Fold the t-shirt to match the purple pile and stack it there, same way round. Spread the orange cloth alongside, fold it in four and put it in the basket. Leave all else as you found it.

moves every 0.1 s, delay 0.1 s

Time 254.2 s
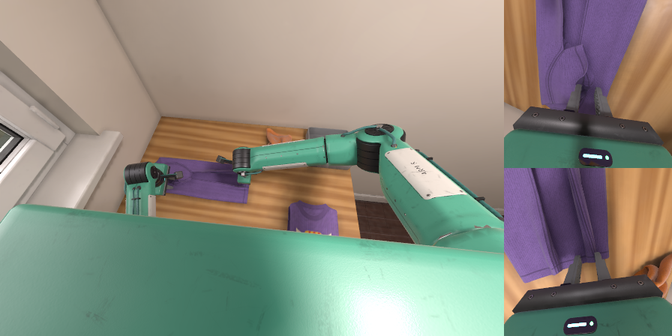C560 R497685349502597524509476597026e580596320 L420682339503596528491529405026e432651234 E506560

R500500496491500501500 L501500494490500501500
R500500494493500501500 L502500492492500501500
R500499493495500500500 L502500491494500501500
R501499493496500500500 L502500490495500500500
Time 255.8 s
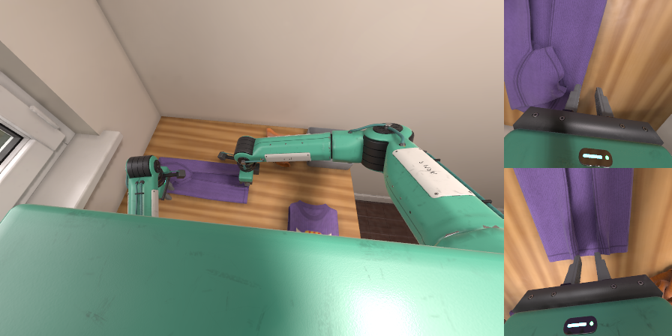C560 R499680340500600500507500600028e585593320 L422677325501600504496504400029e433651234 E506560

R508482495500498500500 L504482495504496499500
R508482496500498500500 L504481495504495499500
R508483495500497500500 L505482494503495499500
R508482495500497500500 L505482494503495499500
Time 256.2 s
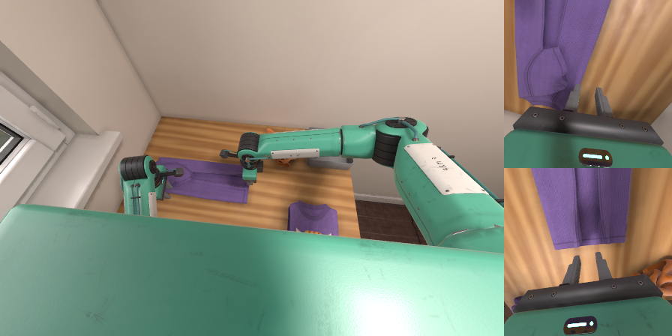C560 R502672338500600500504500600029e590589320 L424670323501599510503510401029e436651232 E506560

R507483495500498500500 L504483495503496500500
R505489497 L503489497502498500500
hold
L500499499
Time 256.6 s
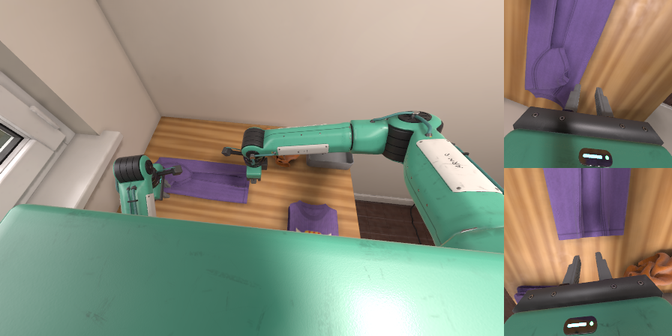C560 R505667337500600500501500600029e592586321 L425664322501599514508514401029e437651231 E506560

hold
hold
hold
R500499501500503500500 L508499498500497500500
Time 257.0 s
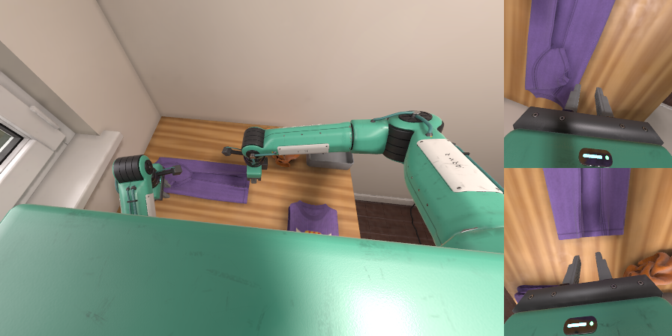C560 R505667337500600500501500600029e592586321 L425664322501599514508514401029e437651231 E506560

R499499504500507500500 L515499498500494499500
R499500507500509500500 L520499497500493499500e522500499
R500500507500510500500 L521499497500492499503
R499499507500510500500 L523499497500491499500
